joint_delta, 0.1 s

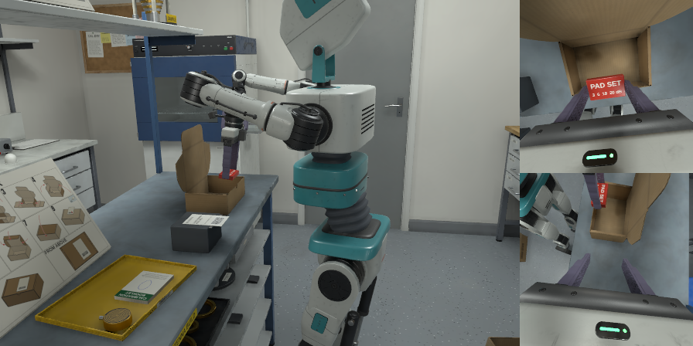R joints 98 46 -85 67 119 -97 -78, 530 -246 1086, -11 46 -88, 97 23 0, 76. L joints 110 8 -103 97 101 -80 100, 422 -16 1005, 13 4 -99, 23 -97 -1, 85. Torso joints 395. Base. Camera -331 1261 1400, 43 -86 -26, -90 -44 -3

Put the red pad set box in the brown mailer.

R500500500499501500500500 L455446494399498510453497
